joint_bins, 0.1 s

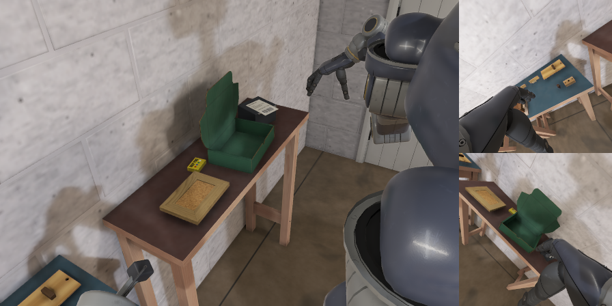R joints 95 51 -18 69 53 -105 -62, 232 -663 242, 0 0 -100, 100 0 0, 96, tips 15 -12 123, 21 106 124, 4 106 125, -13 107 122, -28 104 102. L joints 6 18 11 111 10 -93 -18, 478 265 196, 0 0 -100, -100 7 0, 96, tips 15 12 123, 21 -106 124, 4 -106 125, -13 -107 122, -28 -104 102. Torso joints 722. Base. Camera 158 414 767, 30 -75 -58, -94 -34 -4

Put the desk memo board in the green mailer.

128 128 128 127 128 128 127 255 128 128 128 128 128 128 128 128 128 128 128 128 128 128 128 128 128 128 128 127 128 129 255 128 128 128 128 128 128 128 128 128 128 128 128 128 128 128 128 128 126 128
